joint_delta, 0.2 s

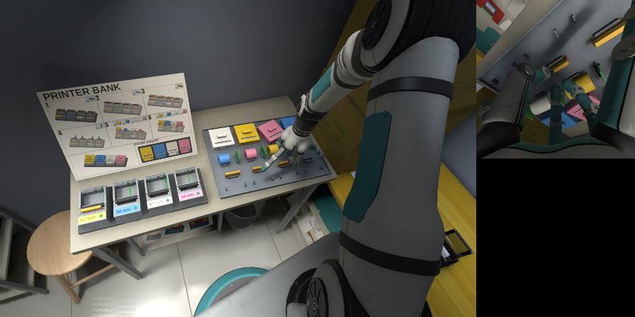R joints 37 48 105 0 26 -24, 467 -304 71, 1 0 -100, 97 -23 1, 20, tips 0 -18 147, 113 -37 129, 11 15 147, -10 15 147, -112 -36 129. Torso joints 842. Base. Camera 148 174 815, 44 -34 -83, -49 -87 10

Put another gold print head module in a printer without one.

R500501499500500506501t500500500i500500500m500501500r500500500l500500500 B500500500
